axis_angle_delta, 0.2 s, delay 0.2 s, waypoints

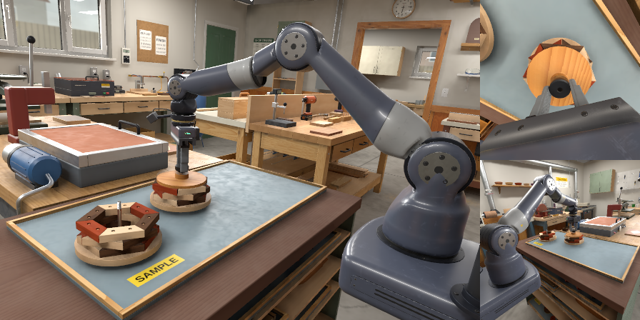R 674 113 1006, 0 -1 -100, 88 -48 1, 38. Base. Camera -12 725 1286, 59 -76 -27, -78 -63 7

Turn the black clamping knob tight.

position: 0.0 0.1 -0.1; rotation: 0.00 0.00 -1.00 38.5; gripper: 2.9
base: 0.0 0.1 0.0
